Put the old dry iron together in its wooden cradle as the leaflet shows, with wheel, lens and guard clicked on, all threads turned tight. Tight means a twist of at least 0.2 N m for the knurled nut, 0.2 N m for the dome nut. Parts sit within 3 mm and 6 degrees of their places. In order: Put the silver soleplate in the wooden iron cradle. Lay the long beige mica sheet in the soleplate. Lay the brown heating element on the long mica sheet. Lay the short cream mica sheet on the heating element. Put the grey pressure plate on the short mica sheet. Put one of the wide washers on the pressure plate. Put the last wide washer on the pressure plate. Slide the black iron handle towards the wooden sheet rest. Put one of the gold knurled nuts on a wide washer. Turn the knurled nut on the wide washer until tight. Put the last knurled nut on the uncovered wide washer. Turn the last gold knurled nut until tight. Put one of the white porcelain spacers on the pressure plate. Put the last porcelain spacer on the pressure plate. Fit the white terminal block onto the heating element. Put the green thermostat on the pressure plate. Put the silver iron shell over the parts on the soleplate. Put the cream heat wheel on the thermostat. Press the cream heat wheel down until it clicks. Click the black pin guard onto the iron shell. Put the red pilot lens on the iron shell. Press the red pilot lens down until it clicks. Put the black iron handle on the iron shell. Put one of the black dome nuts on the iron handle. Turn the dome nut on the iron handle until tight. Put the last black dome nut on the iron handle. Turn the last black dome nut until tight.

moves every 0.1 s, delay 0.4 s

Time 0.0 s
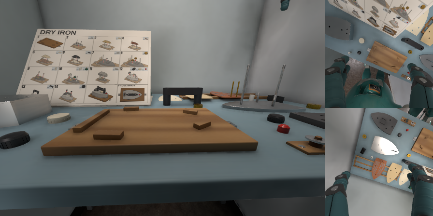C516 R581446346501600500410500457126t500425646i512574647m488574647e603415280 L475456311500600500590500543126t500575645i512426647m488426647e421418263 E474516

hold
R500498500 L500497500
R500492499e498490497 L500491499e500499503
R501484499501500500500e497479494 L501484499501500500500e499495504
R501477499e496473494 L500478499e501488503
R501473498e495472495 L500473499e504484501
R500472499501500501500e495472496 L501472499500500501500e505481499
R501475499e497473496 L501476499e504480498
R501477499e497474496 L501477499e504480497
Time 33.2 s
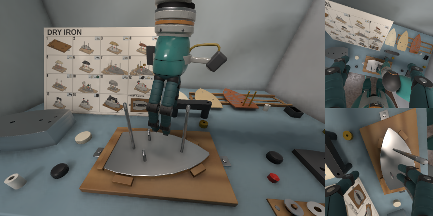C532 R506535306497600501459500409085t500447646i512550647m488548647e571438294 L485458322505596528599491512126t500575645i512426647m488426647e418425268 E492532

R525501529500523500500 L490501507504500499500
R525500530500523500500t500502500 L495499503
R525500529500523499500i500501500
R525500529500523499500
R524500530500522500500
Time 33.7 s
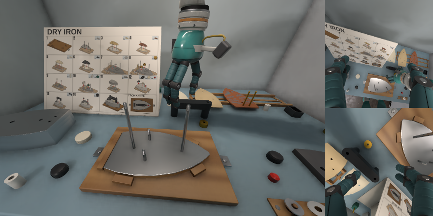C532 R518534323499600501424500434078t500451646i512546647m488546647e577438293 L472458331509587548598484509126t500575645i512426647m488426647e405430264 E492532

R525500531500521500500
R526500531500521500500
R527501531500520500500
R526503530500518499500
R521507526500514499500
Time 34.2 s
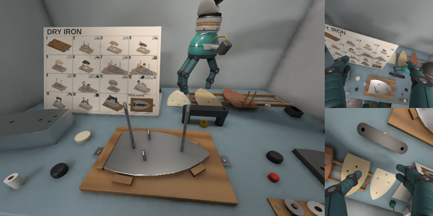C532 R532534339500600500404500472077t500452646i512547647m488546647e581442293 L471458332510587549598484509126t500575645i512426647m488426647e405430264 E492532

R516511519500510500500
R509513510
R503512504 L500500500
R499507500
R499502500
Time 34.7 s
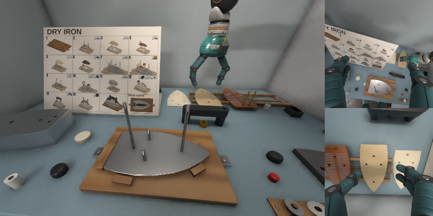C532 R545536354500600499400500505077t500452646i512547647m488546647e580450295 L471458332510587549598484509126t500575645i512426647m488426647e405430264 E492532

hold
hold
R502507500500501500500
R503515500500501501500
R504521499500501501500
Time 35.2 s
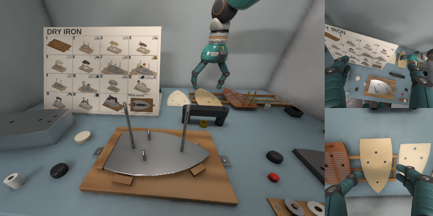C532 R547540356500600500400500507077t500452646i512547647m488546647e580452296 L471458332510587549598484509126t500575645i512426647m488426647e405430264 E492532

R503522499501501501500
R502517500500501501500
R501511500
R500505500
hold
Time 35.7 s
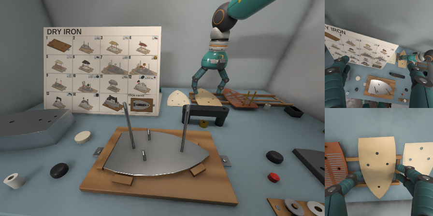C532 R548548356499600500400499509077t500452646i512547647m488546647e580457297 L471458332510587549598484509126t500575645i512426647m488426647e405430264 E492532

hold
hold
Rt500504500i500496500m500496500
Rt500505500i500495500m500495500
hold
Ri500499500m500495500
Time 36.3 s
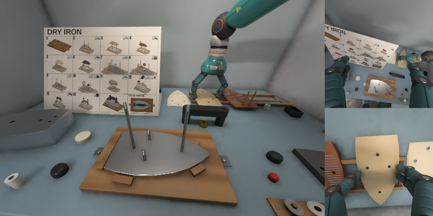C532 R548550356498600500400498509076t500452645i512546647m488546647e580459297 L471458332510587549598484509126t500575645i512426647m488426647e405430264 E492532

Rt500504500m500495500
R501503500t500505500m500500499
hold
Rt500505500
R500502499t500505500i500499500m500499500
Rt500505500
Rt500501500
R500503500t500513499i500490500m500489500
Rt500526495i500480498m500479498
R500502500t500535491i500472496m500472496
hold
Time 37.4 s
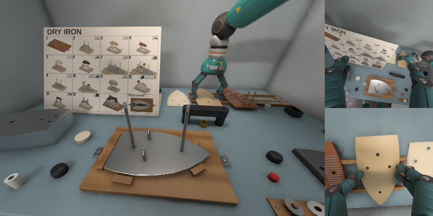C532 R548550356498600500400498509071t500457645i512546647m488545646e580459297 L471458332510587549598484509126t500575645i512426647m488426647e405430264 E492532

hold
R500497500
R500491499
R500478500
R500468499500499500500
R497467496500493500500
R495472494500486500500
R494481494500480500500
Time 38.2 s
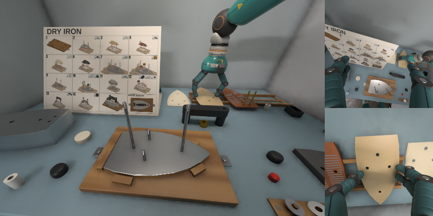C532 R548546356498600500400498509071t500457645i512546647m488545647e581456296 L471458332510587549598484509126t500575645i512426647m488426647e405430264 E492532

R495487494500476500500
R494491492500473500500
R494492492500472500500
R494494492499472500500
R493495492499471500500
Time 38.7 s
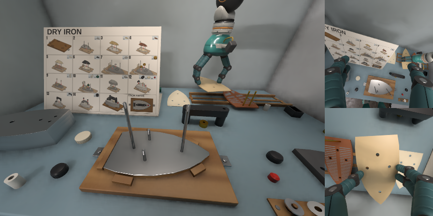C532 R546533353498600500402498480071t500457645i512546647m488545647e584448294 L471458332510587549598484509126t500575645i512426647m488426647e405430264 E492532

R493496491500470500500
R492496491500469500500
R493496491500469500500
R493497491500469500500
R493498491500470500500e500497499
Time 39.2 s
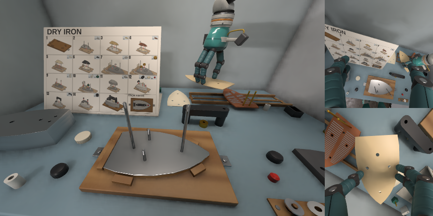C532 R542529348498600499427498432071t500457645i512546647m488545647e586447293 L471458332510587549598484509126t500575645i512426647m488426647e405430264 E492532

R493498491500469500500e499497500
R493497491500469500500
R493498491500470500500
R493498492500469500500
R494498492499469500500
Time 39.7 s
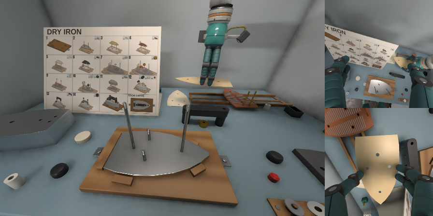C532 R539527343500600498478498403071t500457645i512546647m488545647e587445292 L471458332510587549598484509126t500575645i512426647m488426647e405430264 E492532

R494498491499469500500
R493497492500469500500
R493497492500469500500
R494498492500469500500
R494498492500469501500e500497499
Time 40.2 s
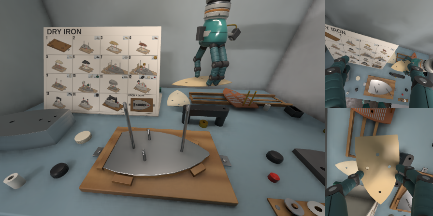C532 R535526339501600498536498407071t500457645i512546647m488545647e587446292 L471458332510587549598484509126t500575645i512426647m488426647e405430264 E492532

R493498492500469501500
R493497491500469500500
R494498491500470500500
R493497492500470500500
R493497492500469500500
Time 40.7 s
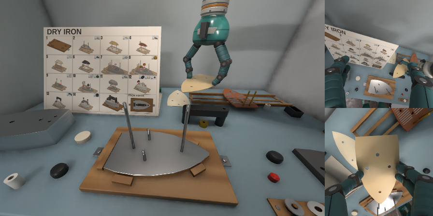C532 R531525334501600499582498443071t500457645i512546647m488545647e588445292 L471458331510587549598484509126t500575645i512426647m488426647e405430264 E492532

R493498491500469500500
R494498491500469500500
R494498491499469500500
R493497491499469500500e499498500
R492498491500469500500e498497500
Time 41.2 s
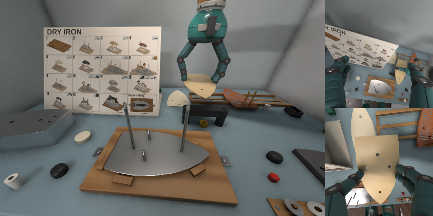C532 R528523330502600500600498498071t500457645i512546647m488545647e588446292 L471458332510587549598484509126t500575645i512426647m488426647e405430264 E492532

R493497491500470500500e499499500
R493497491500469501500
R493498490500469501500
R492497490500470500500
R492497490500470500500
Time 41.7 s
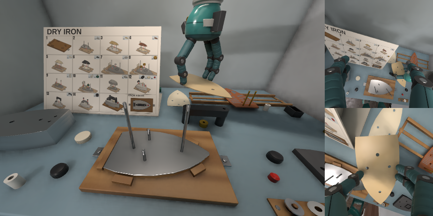C532 R524522325502600501584498554071t500457645i512546647m488545647e587446292 L471458332510587549598484509126t500575645i512426647m488426647e405430264 E492532

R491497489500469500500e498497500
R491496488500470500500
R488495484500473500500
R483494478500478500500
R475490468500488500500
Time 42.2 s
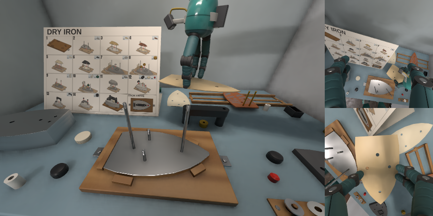C532 R520521319501600502540498591071t500457645i512546647m488545647e587446292 L471458332510587549598484509126t500575645i512426647m488426647e405430264 E492532

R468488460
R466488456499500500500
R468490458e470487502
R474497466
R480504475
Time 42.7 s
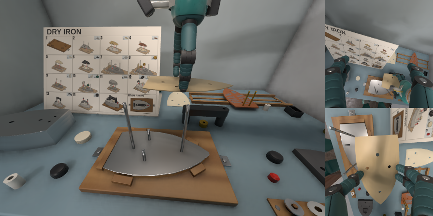C532 R508516305500600503509497600071t500457645i512546647m488545647e580443294 L471458332510587549598484509126t500575645i512426647m488426647e405430264 E492532

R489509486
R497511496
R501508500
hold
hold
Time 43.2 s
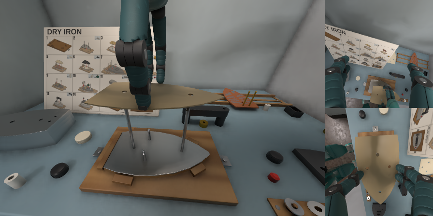C532 R495516289501600502509498600071t500457645i512546647m488545647e567440295 L471458332510587549598484509126t500575645i512426647m488426647e405430264 E492532

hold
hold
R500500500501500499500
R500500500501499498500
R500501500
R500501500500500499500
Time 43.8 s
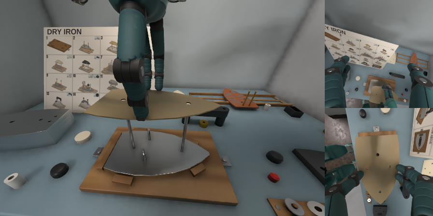C532 R495518288500600502509498600071t500457645i512546647m488545647e567441295 L471458332510587549598484509126t500575645i512426647m488426647e405430264 E492532

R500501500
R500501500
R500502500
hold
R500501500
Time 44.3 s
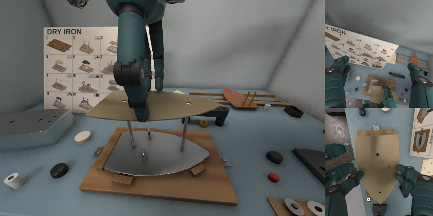C532 R495518288503600503509497600071t500457645i512546647m488545647e565441296 L471458332510587549598484509126t500575645i512426647m488426647e405430264 E492532

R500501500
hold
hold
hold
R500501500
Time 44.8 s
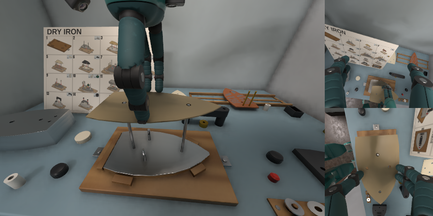C532 R496519288503600503509497600071t500457645i512546647m488545647e565442296 L471458332510587549598484509126t500575645i512426647m488426647e405430264 E492532

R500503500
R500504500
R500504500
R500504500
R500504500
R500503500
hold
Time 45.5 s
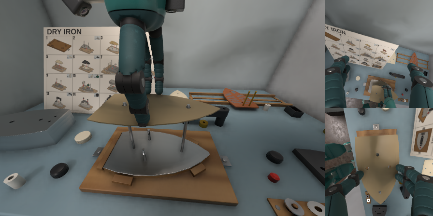C532 R495521289503600503509497600071t500457645i512546647m488545647e565443296 L471458332510587549598484509126t500575645i512426647m488426647e405430264 E492532

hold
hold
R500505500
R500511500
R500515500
